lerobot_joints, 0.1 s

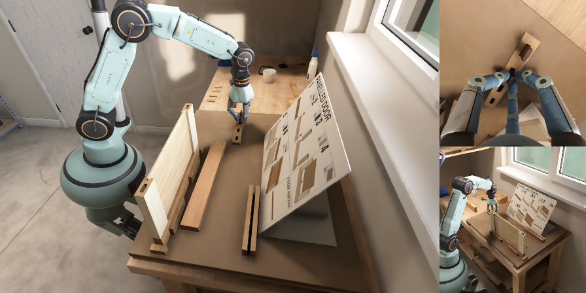R joints -22 19 92 -4 59 24, 456 190 79, 0 1 -100, 100 0 0, 11, tips 0 -15 147, 10 6 147, -12 7 147. Torso joints 199. Base. Camera 552 -620 628, -18 74 -65, 98 19 -5
{"j1.pos": -22.5, "j2.pos": 18.7, "j3.pos": 92.3, "j4.pos": -4.3, "j5.pos": 59.2, "j6.pos": 24.2, "grip.pos": 8, "thumb_x.pos": 0.0, "thumb_y.pos": -14.8, "thumb_z.pos": 146.6, "index_x.pos": 10.3, "index_y.pos": 6.0, "index_z.pos": 147.1, "middle_x.pos": -12.0, "middle_y.pos": 6.9, "middle_z.pos": 146.7, "t1.pos": 199.3, "forward.pos": 0.0, "left.pos": 0.0, "turn_left.pos": 0.0}

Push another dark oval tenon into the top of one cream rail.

{"j1.pos": -22.5, "j2.pos": 18.7, "j3.pos": 92.3, "j4.pos": -4.3, "j5.pos": 59.2, "j6.pos": 24.2, "grip.pos": 0, "thumb_x.pos": 0.0, "thumb_y.pos": -15.8, "thumb_z.pos": 146.6, "index_x.pos": 9.3, "index_y.pos": 5.0, "index_z.pos": 147.1, "middle_x.pos": -7.0, "middle_y.pos": 3.9, "middle_z.pos": 146.8, "t1.pos": 199.3, "forward.pos": 0.0, "left.pos": 0.1, "turn_left.pos": 0.0}
